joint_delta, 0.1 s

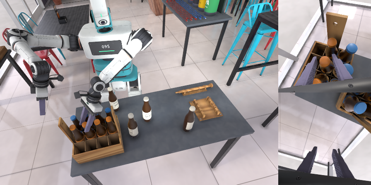R joints 130 40 -124 98 -84 90 112, 513 -324 295, 18 -38 -91, 90 44 0, 48. L joints 120 0 -131 80 -58 28 15, 581 -103 216, 37 -43 -82, -76 -65 0, 48. Torso joints 352. Base. Camera 1031 239 936, -68 -5 -73, 1 100 -7

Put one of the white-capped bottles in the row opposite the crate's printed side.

R503503502509500498500500 L507499498502510501495500 B500500500
